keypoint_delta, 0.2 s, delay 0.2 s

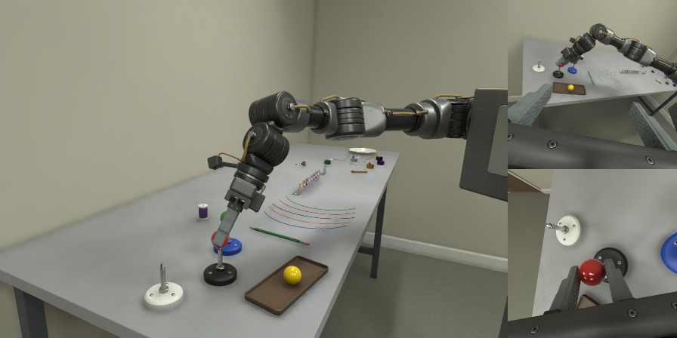R -62 290 609, -43 85 -31, 2 35 94, 35. L 334 19 291, -52 30 80, 81 -12 57, 110. Camera 1225, 0 24 97, 100 -1 0

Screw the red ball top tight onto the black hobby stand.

R500500501463492530535507470
